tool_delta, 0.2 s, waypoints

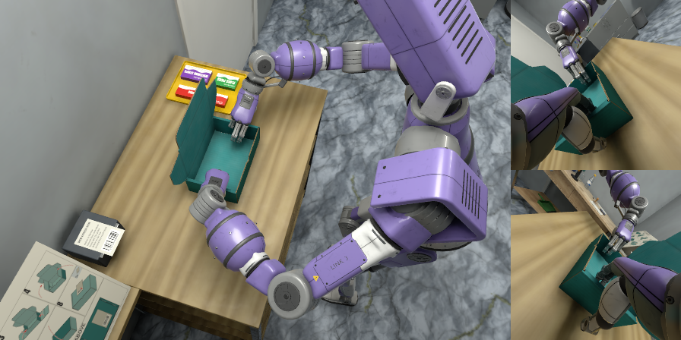R -65 1091 733, -26 97 -1, -30 -9 -95, 69, tips 15 5 124, 23 89 126, 6 88 125, -10 40 68. L -131 1091 511, -20 97 13, -22 9 -97, 34, tips 14 -22 125, 24 -71 126, 6 -71 125, -10 -40 67. Base. Camera 1994, -1 88 47, 100 2 0

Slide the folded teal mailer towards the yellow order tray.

R487500455500500499499t500500500i500500500m500500500r500500500 L493497471502512483499t500499500i500501500m500499500r500500501 B500500500
